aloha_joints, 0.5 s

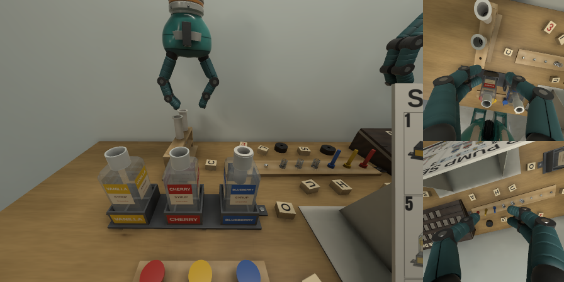R joints 89 87 -68 106 102 -90 -37, 442 -341 265, 1 1 -100, 23 97 1, 48, tips 0 -33 146, 12 32 147, -12 32 147. L joints 105 37 -83 78 -81 86 -21, 519 50 206, -1 4 -100, 12 -99 -5, 41, tips 0 30 145, 12 -29 146, -12 -28 146. Torso joints 471. Base. Head 0 30. Camera 198 0 286, 87 0 -50, 0 -100 0
[1.826, 0.642, -1.449, 1.358, -1.414, 1.508, -0.368, 0.32, 0.000, 0.030, 0.145, 0.012, -0.029, 0.146, -0.012, -0.028, 0.146, 1.558, 1.514, -1.185, 1.849, 1.785, -1.575, -0.640, 0.38, 0.000, -0.033, 0.146, 0.012, 0.032, 0.147, -0.012, 0.032, 0.147, 0.471, 0.000, 0.000, 0.000, 0.000, 0.519]

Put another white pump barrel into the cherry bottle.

[1.782, 0.624, -1.468, 1.150, -1.428, 1.498, -0.425, 0.32, 0.000, 0.030, 0.145, 0.012, -0.028, 0.146, -0.012, -0.028, 0.146, 1.558, 1.514, -1.185, 1.849, 1.785, -1.575, -0.640, 0.38, 0.000, -0.033, 0.146, 0.012, 0.032, 0.147, -0.012, 0.032, 0.147, 0.471, 0.000, 0.000, 0.000, -0.002, 0.519]
